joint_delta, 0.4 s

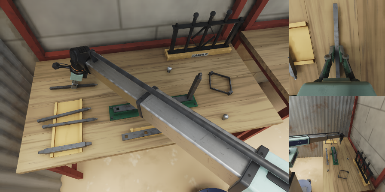R joints 55 78 272 272 21 -64 -57, 706 -812 28, 41 -3 -91, -8 -100 0, 11. Torso joints 713. Base. Camera 461 -245 761, -12 -51 -85, -98 19 3

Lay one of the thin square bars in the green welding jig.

R500544475475362372548489
